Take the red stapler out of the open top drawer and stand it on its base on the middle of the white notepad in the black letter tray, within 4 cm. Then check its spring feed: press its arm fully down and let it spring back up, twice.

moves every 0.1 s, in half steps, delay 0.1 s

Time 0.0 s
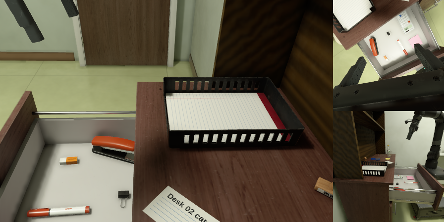C537 R454546371532595496476504403110e360492307

hold
R501506504500500498500
R503518512
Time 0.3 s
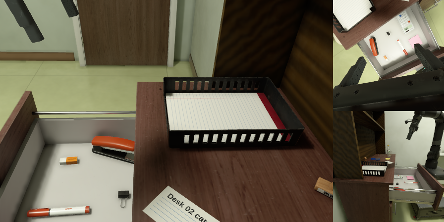C537 R454547371532595496476504403110e360492307

R505536522499498494500
R509556531496498491500
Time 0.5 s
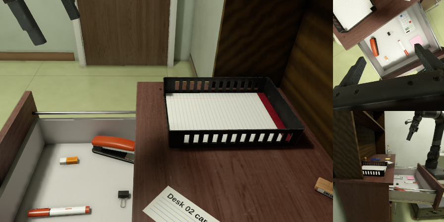C537 R455551373534594496477504403110e361492308

R509572541496498489500
R510582547495496487500
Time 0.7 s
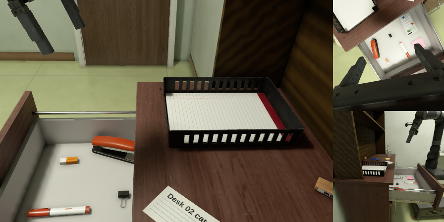C537 R456558378538592494477503403110e364492310

R511588549497496486500
R511590549497498488500
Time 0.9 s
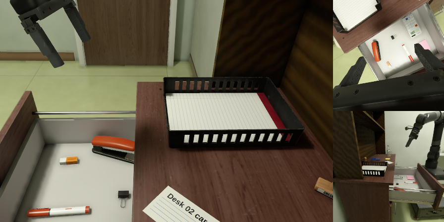C537 R457568383543590493479503402110e367493314

R510590547497498488500
R510592545496496489500
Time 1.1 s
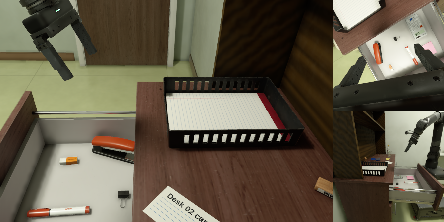C537 R458578388546588492480502402110e372494319

R509594541496496491500
R509594541498498492500
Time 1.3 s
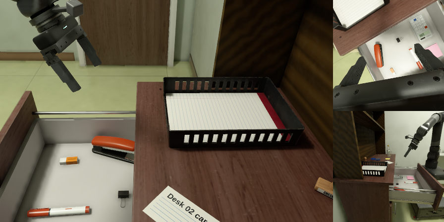C537 R459588393550586491481501402110e377495325

R508594539498498492500
R506594540498498492500
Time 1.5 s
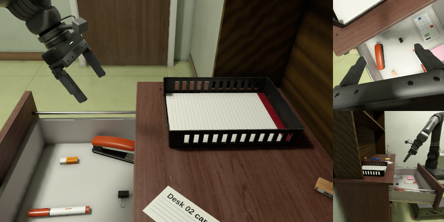C537 R460599397552585491481501402110e381498332

R508596537498498492500
R508596535498498492500
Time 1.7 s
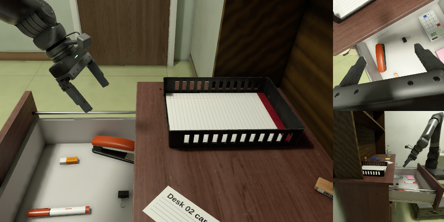C537 R461609402555583490482501402110e386501339

R507596533499498494500
R505598534499498496500
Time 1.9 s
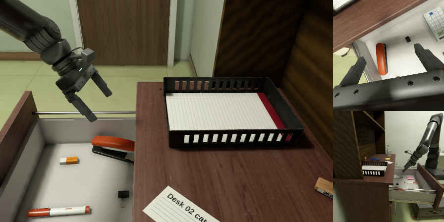C537 R462620405557582490483500402110e390505347

R506592529499500496500
R504584526499500496500e515546568
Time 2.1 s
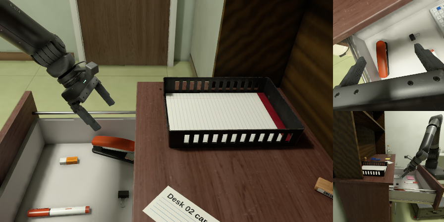C537 R463630409558581490483500402110e393511355

R504564520
R501544514500498498500
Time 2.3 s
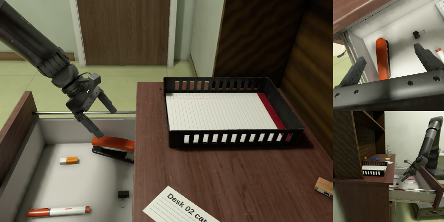C537 R463638411559580490483500401110e394515361

R501524506
hold
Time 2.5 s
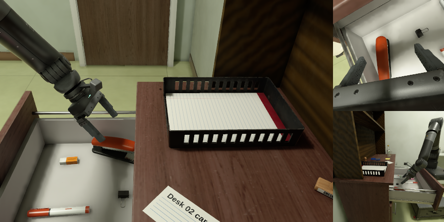C537 R463641412559580490483500401110e395517364

hold
hold
hold
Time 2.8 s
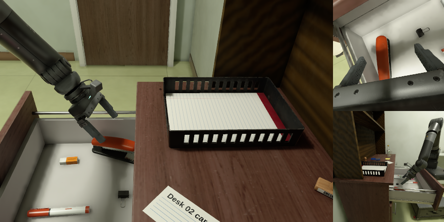C537 R464641412559580490483500401110e395517364

R506512501500500500484
R513528503
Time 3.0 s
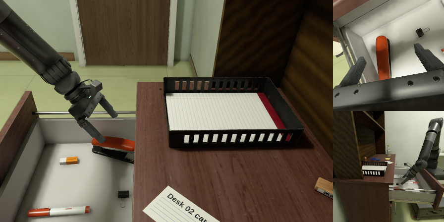C537 R464642412559580490483500401110e395518364

R521550504500498498500
R528570506
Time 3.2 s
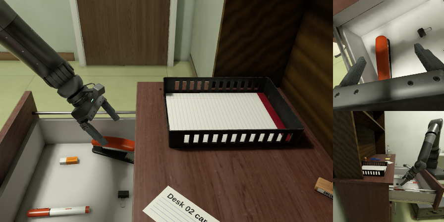C537 R466647412560580490484500401104e397521368

R530586508500498498500
R530590508502496498500
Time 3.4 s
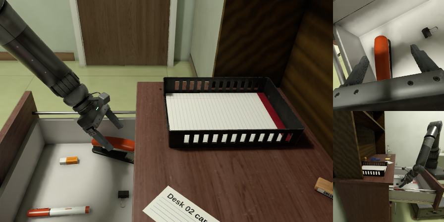C537 R469654413560579490484499401094e399524370

R522580506
R515564503
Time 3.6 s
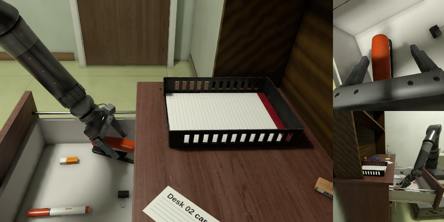C537 R472666414561579491486500401094e402535378

R509546502500500500500
R506532501
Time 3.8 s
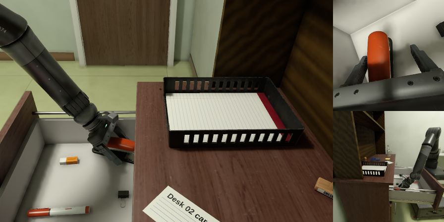C537 R473670414561579491486500401094e403537380

R502516500
hold
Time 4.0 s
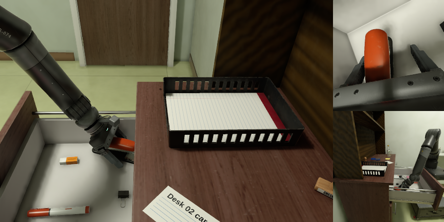C537 R474673414561579491486500401094e404541382

hold
hold
hold
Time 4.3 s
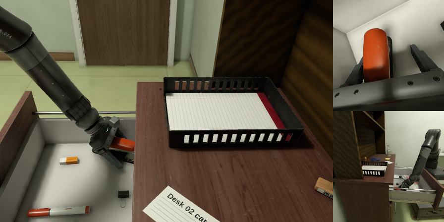C537 R474673414561579491486500401094e404541382

R500500500500500500460
R500500500500500500460
R500500500500500500460
hold
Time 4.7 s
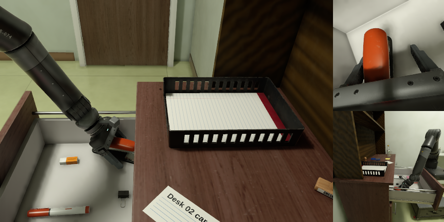C537 R474673414561579491486500401088e404541382

R500498500500500500460
R500500500500500500460
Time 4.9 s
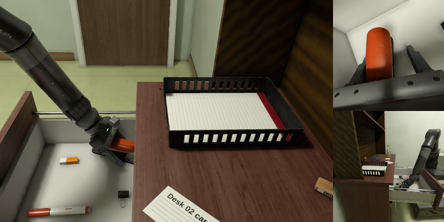C537 R474673414561579491486500401070e404540382

R500500500500500500460
R500502498500500500460
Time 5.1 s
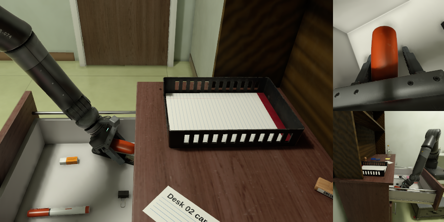C537 R474673415561579491486500401056e404540382

R502500498500500500460
R502500498500500500460
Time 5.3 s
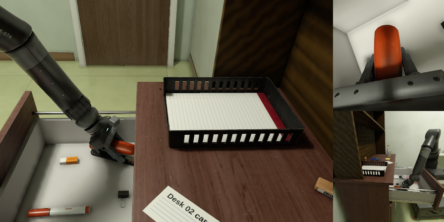C537 R474674414561579491485500401043e404541382

R500498502500498500490
R498498500500498500490
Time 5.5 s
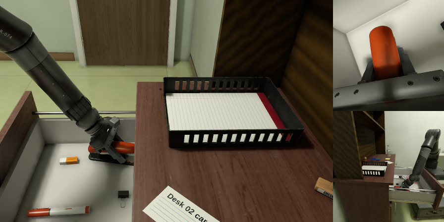C537 R474674414561579491486500401042e404541382

R498490500500500500490
R496478501
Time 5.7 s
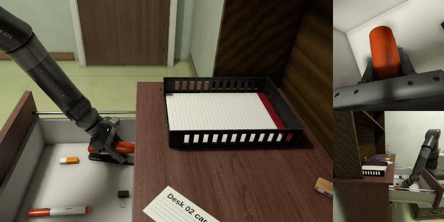C537 R474673414561579491486500401042e404540382

R492456500
R487432497
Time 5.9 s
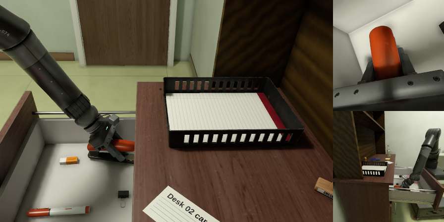C537 R473669414561579491486500401042e403537380

R483412498500500500500
R477402497
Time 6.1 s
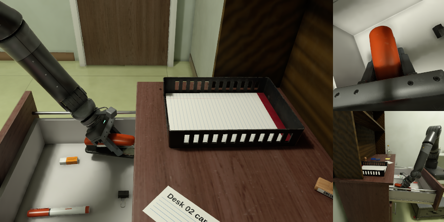C537 R472662414561579491486500401042e402534378

R474396495500498500500
R472394494
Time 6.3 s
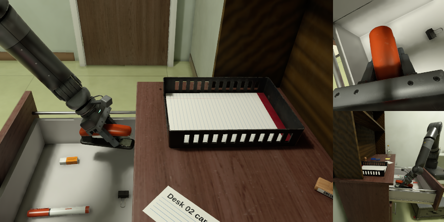C537 R469651414561579492486500401042e399526372

R474394493500496500500
R480394492500492500500
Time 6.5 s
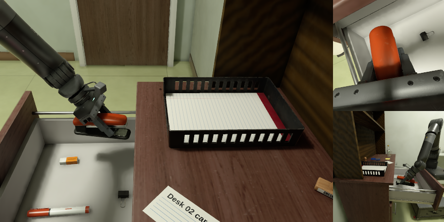C537 R465637413562579493488500401042e394515362

R494396489500490500500
R512398489500490500500
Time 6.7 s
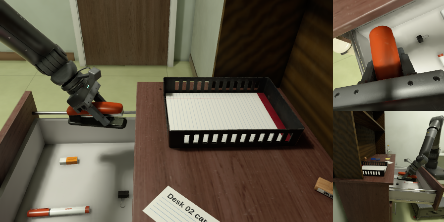C537 R464626411562578495492500400042e391509354

R535406490500488500500
R559420491500486500500
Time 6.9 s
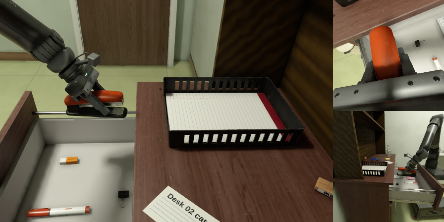C537 R467616410562578498497500400042e389505347

R580438491500488500500
R592456492500492502500
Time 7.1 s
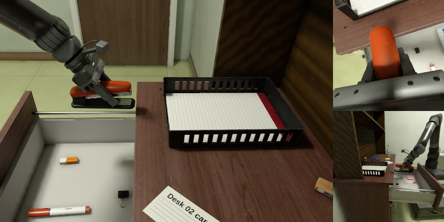C537 R476609409562578501501500400042e391504343

R601470493500494502500
R605480494500494500500
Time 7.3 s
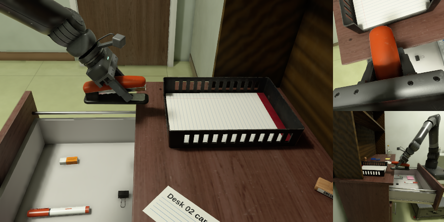C537 R484606409561579502503500400042e394505342

R605488494
R605494496500498500500
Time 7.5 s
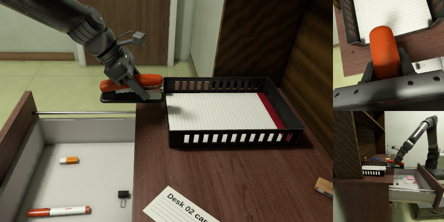C537 R498604408562579503505500400042e402509343

R607496495500498500500
R607500495
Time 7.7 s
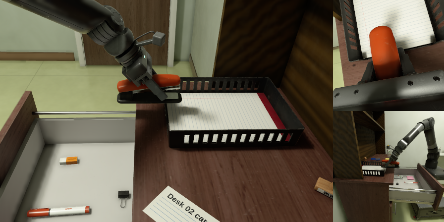C537 R510604407561579503506499400042e410513343

R605502496502498500500
R606504498
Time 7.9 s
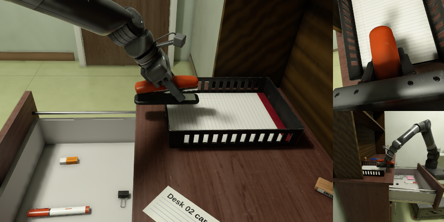C537 R522604407561579504507500400042e417518343

R606506498
R606508500
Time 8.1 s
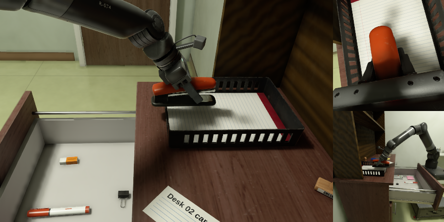C537 R533605406561579504507500400042e425524344

R600506499
R590504499
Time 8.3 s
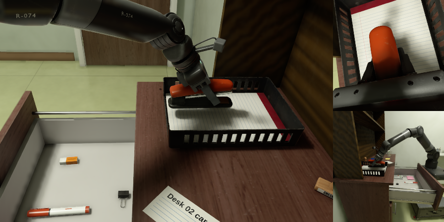C537 R545606406561579504507500400042e433532344

R574504500
R551504499
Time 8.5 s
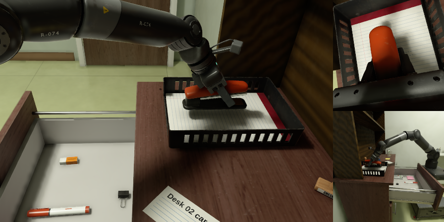C537 R553606406561579504507500400042e438540345

R529500500
hold
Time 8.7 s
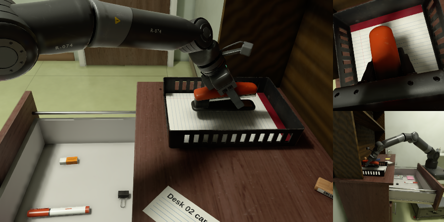C537 R557607406562579504507500400042e440543345

hold
hold
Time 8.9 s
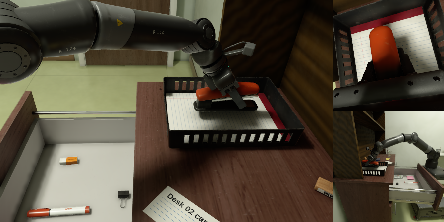C537 R557607406562579504507500400042e441543346

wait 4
R498496500
hold
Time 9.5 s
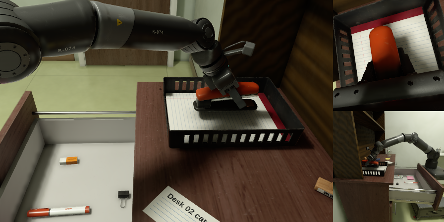C537 R557607406562579504507500400042e440543346

hold
hold
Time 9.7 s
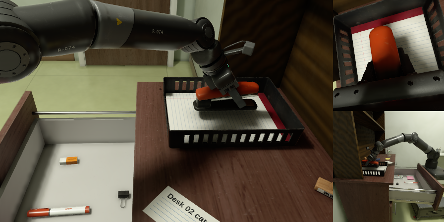C537 R557606406562579504507500400042e440543346

R500512500
R500524500
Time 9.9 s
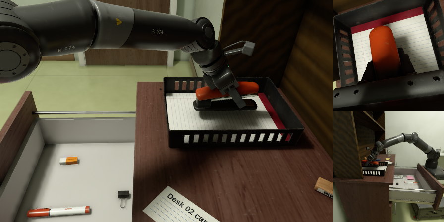C537 R557607406562579504507500400042e441543346

R498530500
R498526500
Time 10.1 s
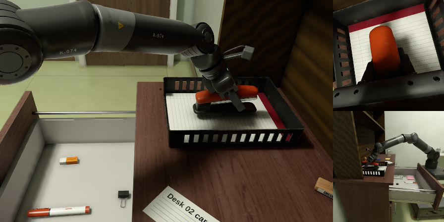C537 R557611406562578504507500400042e441544346

R498524500
R500516500
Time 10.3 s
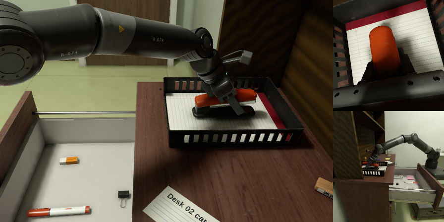C537 R557614406562579504507500400042e441545346

R500510500
hold
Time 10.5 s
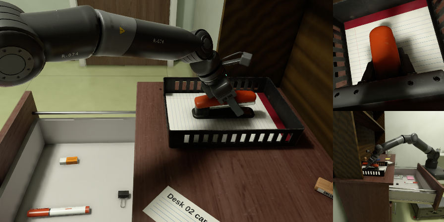C537 R557614406562579504507500400042e441545347

hold
R500512500500500500515
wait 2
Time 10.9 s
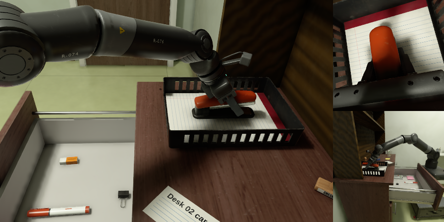C537 R557614406562579504507499400042e441545347

hold
hold
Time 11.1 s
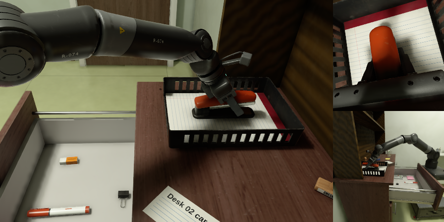C537 R557615406561579504507499400048e441546347

R502502498502500500500
hold
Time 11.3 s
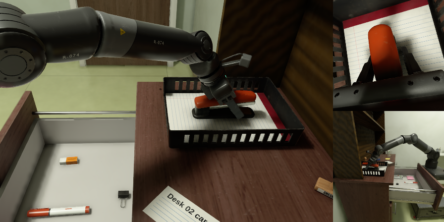C537 R557615406561579504507500400057e442546347

hold
R502494500
